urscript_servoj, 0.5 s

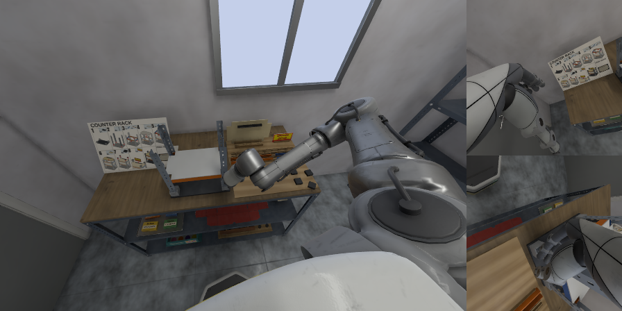R joints 61 63 -101 132 25 -57 1, 507 -214 987, 47 -44 -76, 3 87 -49, 13, tips 16 36 134, 25 65 136, 7 66 135, -11 66 131. L joints 43 95 -8 120 90 -86 42, 536 442 1434, 0 0 -100, -100 0 0, 104, tips 9 10 133, 25 -112 135, 7 -113 135, -11 -113 131. Torso joints 901. Base. Head -23 47. Camera 128 -30 1600, 63 -26 -73, -39 -92 0
servoj([1.0696, 1.0960, -1.7624, 2.2973, 0.4293, -0.9941, 0.0192]) # right
rq_move(223) # right
set_thumb([0.016, 0.036, 0.134]) # right
set_index([0.025, 0.065, 0.136]) # right
set_middle([0.007, 0.066, 0.135]) # right
set_ring([-0.011, 0.066, 0.131]) # right
servoj([0.7582, 1.6660, -0.1385, 2.1017, 1.5752, -1.5081, 0.7332]) # left
rq_move(0) # left
set_thumb([0.009, 0.010, 0.133]) # left
set_index([0.025, -0.112, 0.135]) # left
set_middle([0.007, -0.113, 0.135]) # left
set_ring([-0.011, -0.113, 0.131]) # left
set_torso([0.901])
set_base([0.000, 0.000, 0.0000])
set_head([-0.3975, 0.8187])

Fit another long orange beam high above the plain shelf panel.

servoj([0.8982, 1.1954, -1.6306, 2.2334, 0.3195, -0.9085, 0.2934]) # right
set_thumb([0.016, 0.035, 0.134]) # right
set_index([0.024, 0.065, 0.135]) # right
set_middle([0.007, 0.065, 0.135]) # right
servoj([0.7568, 1.6656, -0.1393, 2.1027, 1.5731, -1.5072, 0.7335]) # left
set_head([-0.4000, 0.8197])
